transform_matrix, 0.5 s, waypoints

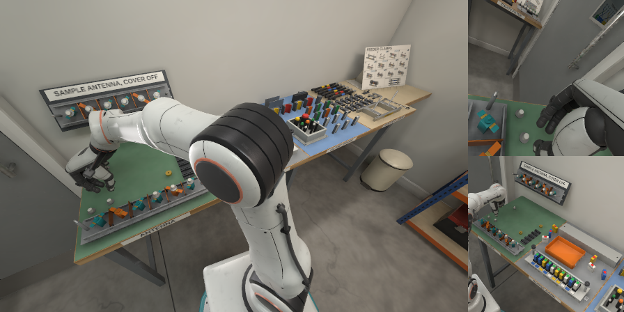R 505 459 95, 2 4 -100, 38 93 5, 21, tips 21 46 177, 33 88 178, 9 88 178, -14 57 93, -30 56 83. Base. Camera 18 132 611, 67 -23 -71, -32 -95 0
matrix: -0.927 0.375 0.022 0.505 0.376 0.926 0.042 0.459 -0.005 0.047 -0.999 0.095; gripper: 0.021; thumb: 0.021 0.046 0.177; index: 0.033 0.088 0.178; middle: 0.009 0.088 0.178; ring: -0.014 0.057 0.093; little: -0.030 0.056 0.083
base: 0.000 0.000 0.000

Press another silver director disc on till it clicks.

matrix: -0.937 0.349 0.026 0.511 0.350 0.935 0.056 0.471 -0.005 0.061 -0.998 0.044; index: 0.034 0.088 0.178; ring: -0.014 0.057 0.094; little: -0.030 0.056 0.084
